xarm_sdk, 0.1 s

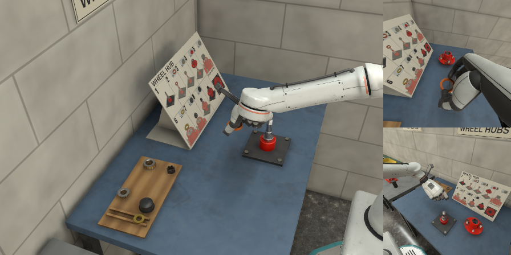R 617 -25 156, 44 -6 -90, -15 -99 -1, 27, tips 24 34 155, 23 99 157, 9 64 89, -14 61 80, -32 60 72. Base. Camera 263 965 1015, 36 -68 -64, -90 -44 -3
arm.set_servo_cartesian([616.5, -24.9, 156.2, -179.5, -26.5, -8.8])
arm.set_gripper_position(166)
arm.move_thumb(23.9, 33.5, 154.7)
arm.move_index(23.5, 98.7, 156.6)
arm.move_middle(9.1, 64.2, 89.1)
arm.move_ring(-14.1, 60.9, 79.9)
arm.move_little(-31.5, 59.6, 72.3)
base.move(0.0, 0.0, 0.0)

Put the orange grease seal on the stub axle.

arm.set_servo_cartesian([580.0, -63.4, 167.5, -180.0, -25.9, -11.6])
arm.set_gripper_position(71)
arm.move_thumb(24.3, 38.3, 153.5)
arm.move_index(24.1, 93.9, 155.2)
arm.move_middle(9.1, 64.3, 89.0)
arm.move_ring(-14.4, 60.5, 80.3)
arm.move_little(-31.1, 59.6, 72.2)
base.move(0.0, -0.1, 0.0)
